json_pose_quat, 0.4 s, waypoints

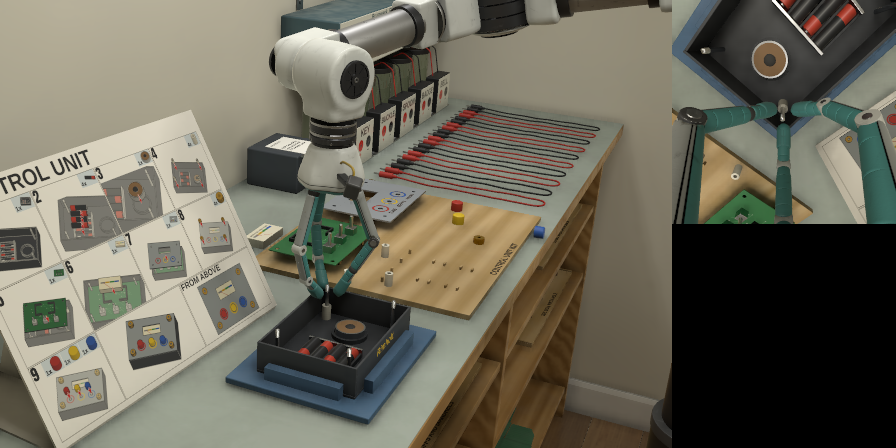R 505 135 64, -1 0 -100, 97 23 -1, 18, tips 0 -15 199, 13 8 199, -13 7 199. Base. Camera 45 1179 616, 37 -85 -37, -91 -41 5
{"arm": {"position": [0.505, 0.135, 0.064], "rotation": [0.003, -0.619, -0.786, 0.002], "gripper": 0.018, "thumb": [0.000, -0.015, 0.199], "index": [0.013, 0.008, 0.199], "middle": [-0.013, 0.007, 0.199]}, "base": [0.000, 0.000, 0.000]}

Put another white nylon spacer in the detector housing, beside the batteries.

{"arm": {"position": [0.512, 0.094, 0.091], "rotation": [0.002, -0.663, -0.749, 0.001], "gripper": 0.024, "thumb": [0.000, -0.019, 0.199], "index": [0.016, 0.009, 0.199], "middle": [-0.017, 0.009, 0.199]}}
